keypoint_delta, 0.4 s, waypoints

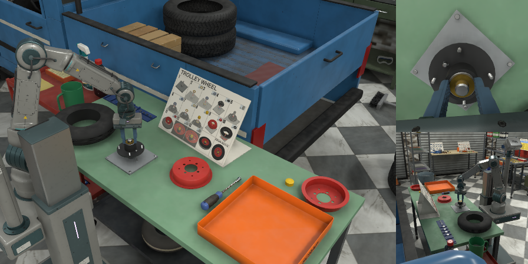R -272 961 1325, 0 100 0, -100 0 -7, 35. Base. Camera 1939, 1 57 82, 100 -1 0

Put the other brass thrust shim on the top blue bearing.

R500500500511501501489501499 B500500500
